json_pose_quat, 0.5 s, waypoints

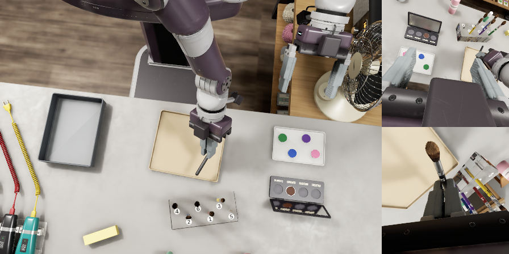R 397 189 83, 59 6 -80, 42 83 37, 8. L 268 376 275, 79 -4 -61, 3 -99 11, 94. Camera 521 159 913, -21 -3 -98, -12 99 0
{"right": {"position": [0.397, 0.189, 0.083], "rotation": [0.291, 0.267, 0.911, 0.117], "gripper": 0.008}, "left": {"position": [0.268, 0.376, 0.275], "rotation": [0.042, 0.896, 0.035, 0.441], "gripper": 0.094}}

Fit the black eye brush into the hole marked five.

{"right": {"position": [0.420, 0.208, 0.109], "rotation": [0.234, 0.561, 0.748, 0.268], "gripper": 0.000}, "left": {"position": [0.269, 0.376, 0.275]}}
